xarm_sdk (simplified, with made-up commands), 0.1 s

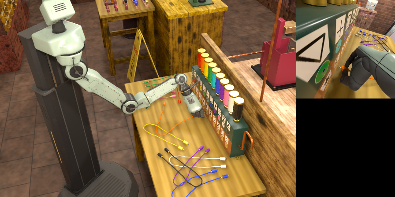R 520 515 34, 16 35 -92, 76 -65 -12, 1, tips 23 41 129, 24 68 131, 8 54 75, -14 53 67. Base. Camera 1251 -811 1331, -52 60 -61, 78 62 -6
arm.set_servo_cartesian([520.3, 514.5, 33.8, -172.9, -21.6, 46.9])
arm.set_gripper_position(10)
arm.move_thumb(23.0, 40.5, 128.6)
arm.move_index(24.4, 68.2, 131.1)
arm.move_middle(8.1, 53.9, 74.9)
arm.move_ring(-14.2, 52.5, 66.5)
base.move(0.0, 0.0, 0.0)

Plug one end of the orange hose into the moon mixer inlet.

arm.set_servo_cartesian([524.2, 520.2, 35.5, -172.8, -20.3, 47.3])
arm.set_gripper_position(0)
arm.move_thumb(24.0, 49.0, 125.3)
arm.move_index(26.3, 58.3, 125.2)
arm.move_middle(8.0, 54.2, 74.4)
arm.move_ring(-14.2, 52.5, 66.8)
